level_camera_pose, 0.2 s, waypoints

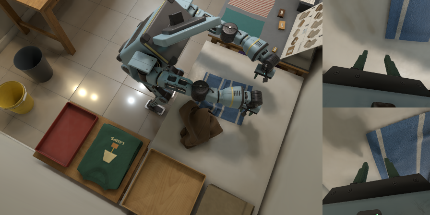R 474 1493 561, 0 100 -1, -89 1 46, 47. L 595 1492 794, 1 100 0, -89 1 46, 49. Base. Camera 1543, -4 93 37, 100 4 0
R618873390500600499411501546047 L649873448501600500411501546049 B500500500

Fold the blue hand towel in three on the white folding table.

R618873390501600499411501546047
